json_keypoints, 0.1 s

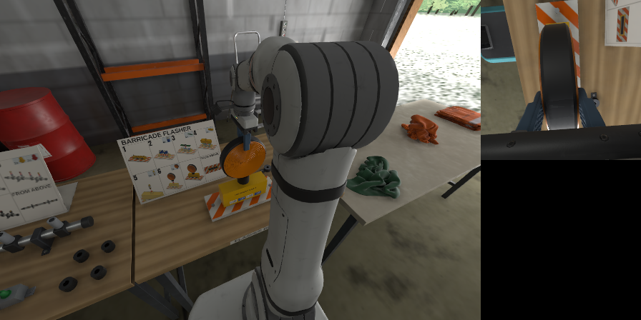R 481 -92 1178, -1 0 -100, 100 2 -1, 40. Base. Camera 1 118 1559, 69 -29 -66, -38 -92 0
{"arm": {"points": [482.0, -91.8, 1298.0, 451.4, -92.7, 1178.2, 511.3, -91.7, 1177.8]}, "base": [0.0, 0.0, 0.000]}

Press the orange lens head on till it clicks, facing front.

{"arm": {"points": [482.6, -91.9, 1289.8, 456.5, -92.6, 1170.0, 506.5, -91.8, 1169.6]}, "base": [0.1, 0.0, 0.000]}
